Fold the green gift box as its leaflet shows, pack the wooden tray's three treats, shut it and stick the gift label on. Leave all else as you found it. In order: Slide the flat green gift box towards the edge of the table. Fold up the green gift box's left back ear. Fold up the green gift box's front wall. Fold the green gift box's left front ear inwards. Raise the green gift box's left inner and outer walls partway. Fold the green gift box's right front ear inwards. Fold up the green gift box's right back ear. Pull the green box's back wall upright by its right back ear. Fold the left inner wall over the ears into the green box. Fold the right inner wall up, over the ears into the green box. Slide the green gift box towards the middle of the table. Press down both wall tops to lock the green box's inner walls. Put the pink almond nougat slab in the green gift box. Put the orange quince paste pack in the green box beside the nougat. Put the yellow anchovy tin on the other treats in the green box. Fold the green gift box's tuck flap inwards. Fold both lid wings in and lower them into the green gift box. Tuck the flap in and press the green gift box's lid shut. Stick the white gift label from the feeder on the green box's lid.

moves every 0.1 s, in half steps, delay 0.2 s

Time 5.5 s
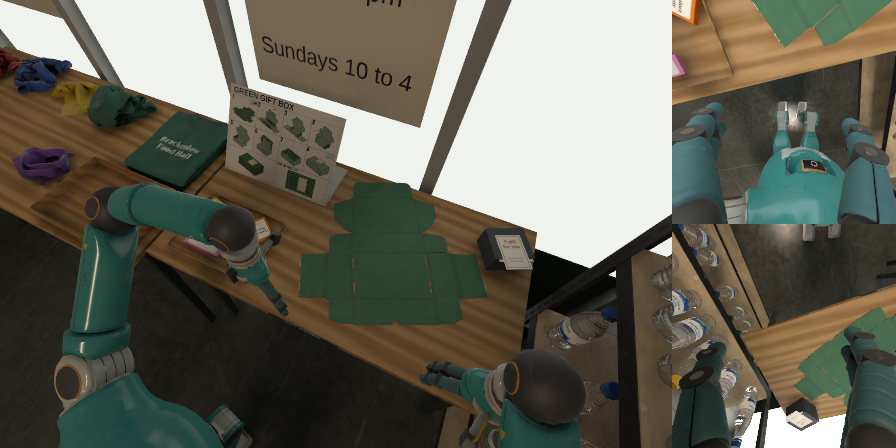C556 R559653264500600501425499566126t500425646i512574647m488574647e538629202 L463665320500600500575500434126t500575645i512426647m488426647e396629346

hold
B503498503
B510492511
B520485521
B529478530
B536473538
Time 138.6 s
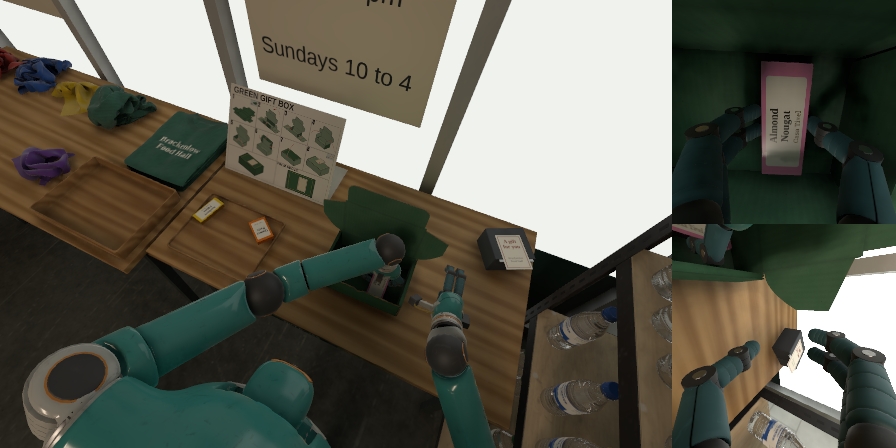C556 R574682332533550580519413546053t500464645i512535647m488534646e573691223 L539720351505599513591500459049t500534646i512467647m488468646e465663318

Lm500495501
Lm500495501
Lm500495500
L498500501m500494500
L499472498505500497500
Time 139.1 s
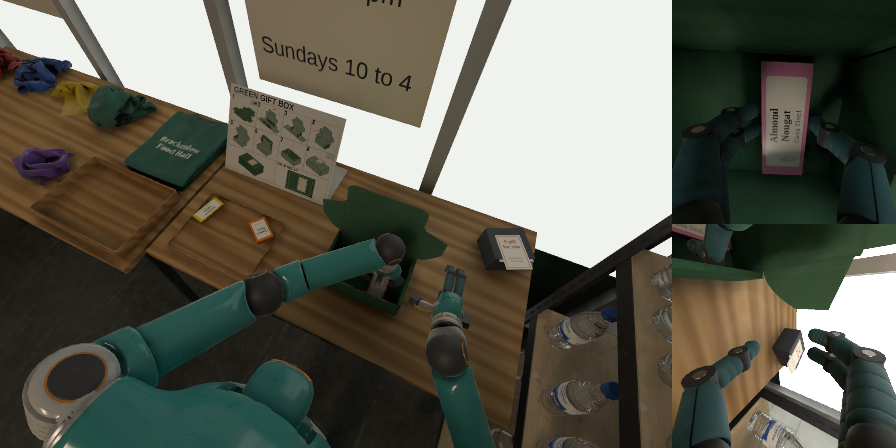C556 R574682332533550580519413546053t500464645i512535647m488534646e573691223 L539720351505599513591500459054t500536646i512464647m488467647e465663318

L498436496511500495500
L496418491516500492500m500501500
L489418487518500491500m500502500e470506521
L482426477522502491500m500503500e466514521
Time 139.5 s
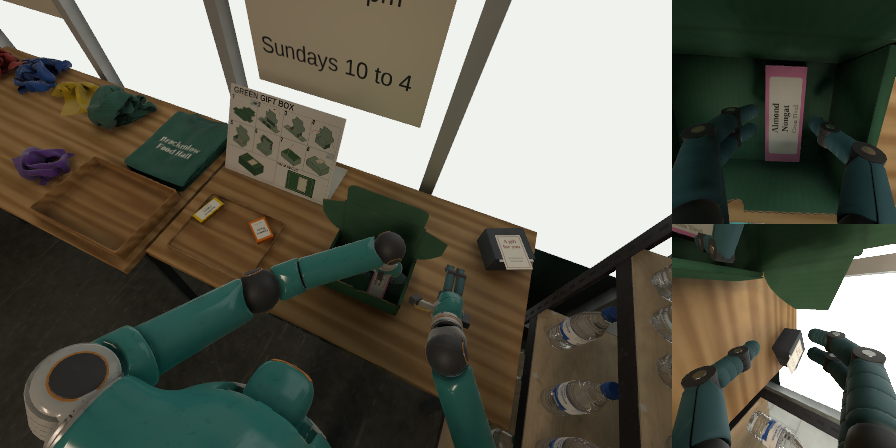C556 R574682332533550580519413546053t500464645i512535647m488534646e573691223 L538711351508598518591500459057t500537646i512464647m488461647e463664319

L475436472526504490500e461520517
L465460475520516495500
L458476487509530505500
L445492502503538512500
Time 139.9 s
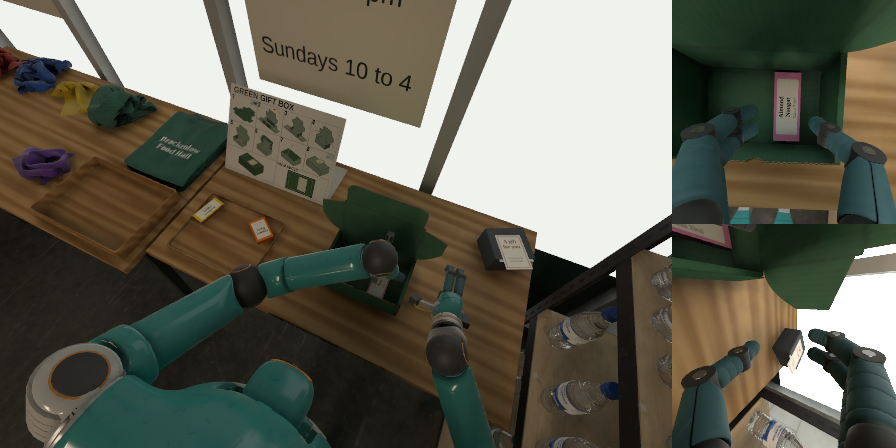C556 R574682332533550580519413546053t500464645i512535647m488534646e573691223 L534696346516592534590500456055t500537646i512464647m488464647e455668323

L432492515503540512500
R500500500 L419494526503540512500
L412494534503540512500e410494539
L408494540503538512500e394474547
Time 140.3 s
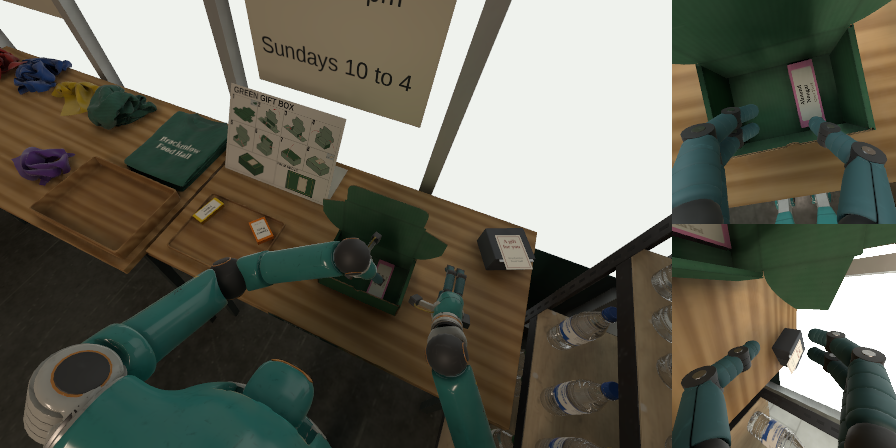C556 R574682332533550580519413546053t500464645i512535647m488534646e573691223 L521694347520592533574508433055t500537646i512464647m488464647e443670329

L407496546503538510500e389468541
L406496548503540510500e392474526
L408498549503540512500
L415498548503538512500
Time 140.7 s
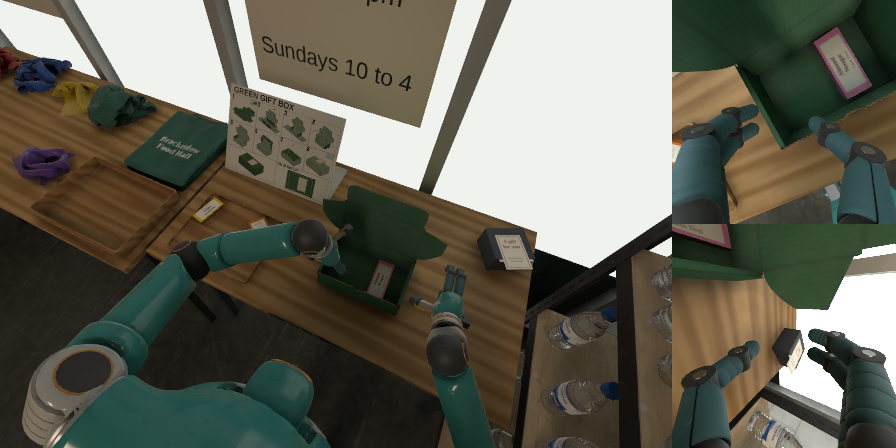C556 R574682332533550580519413546053t500464645i512535647m488534646e573691223 L501693356522593530551516415055t500537646i512464647m488464647e421666338

L422500545503538512500
L433498541503540512500
L442500537503542512500
L446502535503542512500
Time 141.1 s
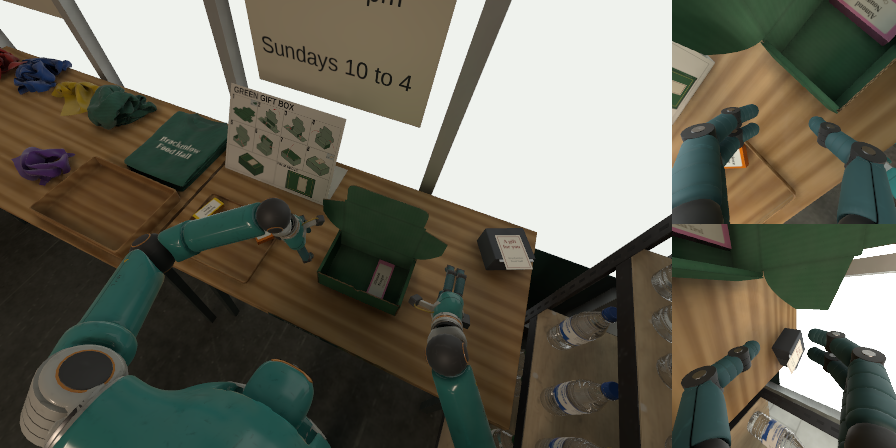C556 R574682332533550580519413546053t500464645i512535647m488534646e573691223 L483692366523594526522521405055t500537646i512464647m488464647e401662340

L448506534503542512500
L450506534505542511500
L451506533505542511500
L453508532503542512500
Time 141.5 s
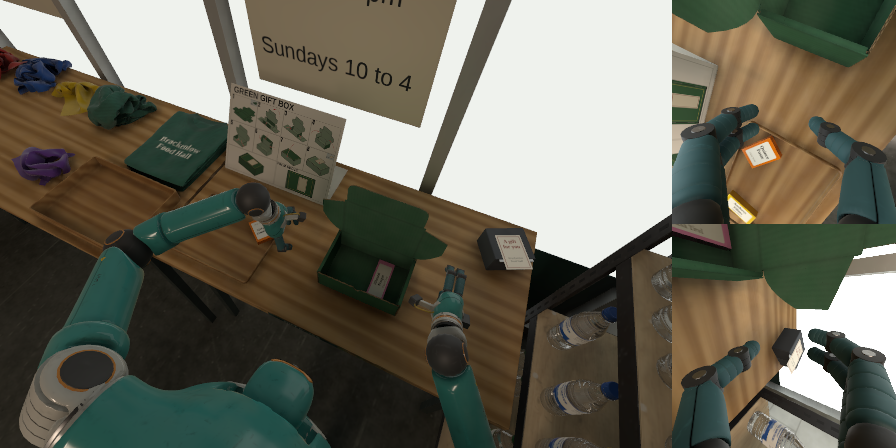C556 R574682332533550580519413546053t500464645i512535647m488534646e573691223 L472693374523595522490524404055t500537646i512464647m488464647e390657339

L454510534503542512500e477490494
L454512534503542512500
L457512530505542511500
L459514529505542511500
